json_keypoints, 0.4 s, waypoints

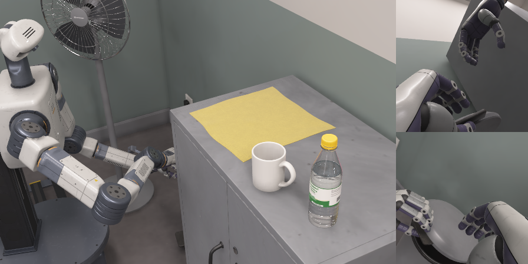R 524 -9 507, 18 27 -95, 70 64 31, 60, tips 15 9 125, 21 84 126, 4 84 126, -13 85 122, -27 87 109. L 542 90 408, 72 -64 -26, -17 19 -97, 20, tips 15 -29 124, 21 -64 126, 4 -64 125, -13 -65 122, -27 -67 109. Base. Camera 459 -1611 1689, 9 84 -54, 99 -14 -6
{"right": {"points": [502.7, -41.1, 620.4, 496.0, -34.7, 494.2, 552.4, 16.6, 519.4], "thumb": [15.3, 8.8, 124.6], "index": [20.9, 84.4, 125.7], "middle": [3.7, 84.0, 125.6], "ring": [-12.6, 84.8, 121.6], "little": [-27.4, 86.8, 109.4]}, "left": {"points": [454.9, 166.8, 438.7, 538.1, 93.4, 388.6, 545.0, 85.7, 427.5], "thumb": [15.3, -28.9, 124.4], "index": [20.8, -64.2, 125.7], "middle": [4.1, -63.9, 125.1], "ring": [-12.6, -64.7, 121.5], "little": [-27.0, -67.0, 109.4]}, "base": [0.0, 0.0, 0.000]}

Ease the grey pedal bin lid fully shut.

{"right": {"points": [502.8, -41.1, 620.4, 496.1, -34.6, 494.2, 552.4, 16.7, 519.4], "thumb": [15.4, 8.9, 124.6], "index": [20.9, 84.5, 125.7], "middle": [3.7, 84.2, 125.6], "ring": [-12.6, 84.5, 121.7], "little": [-28.0, 86.5, 109.2]}, "left": {"points": [444.8, 160.7, 390.3, 534.7, 92.8, 344.4, 538.5, 83.4, 383.2], "thumb": [14.4, -29.0, 124.4], "index": [20.8, -64.3, 125.7], "middle": [4.1, -64.0, 125.1], "ring": [-12.6, -64.8, 121.5], "little": [-27.1, -67.1, 109.4]}, "base": [0.0, -0.2, 0.000]}
